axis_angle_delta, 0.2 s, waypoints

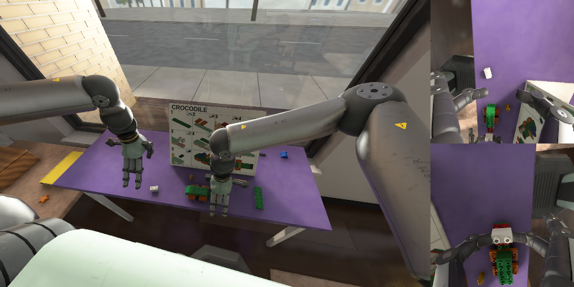R 380 50 32, -1 -1 -100, -100 -6 1, 27, tips 0 -23 128, 23 77 145, 0 21 130, -23 82 144. L 395 361 132, 0 1 -100, 100 6 0, 43, tips 0 31 129, 23 -100 132, 0 -30 131, -23 -99 132. Base. Camera 132 20 609, 66 14 -73, 21 -98 0

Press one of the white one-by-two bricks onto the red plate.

right position: 0.1 0.2 -0.2; rotation: 0.83 -0.38 0.41 0.3; gripper: 1.3; thumb: 0.0 0.5 -0.2; index: 0.0 0.0 0.0; middle: 0.0 -0.7 -0.3; ring: 0.0 0.0 0.0
left position: 0.0 0.0 0.0; rotation: 0.98 0.14 -0.16 0.1; gripper: 4.3; thumb: 0.0 0.0 0.0; index: 0.0 -0.4 -0.3; middle: 0.0 0.0 0.0; ring: 0.0 -0.4 -0.4
base: 0.0 0.0 0.0
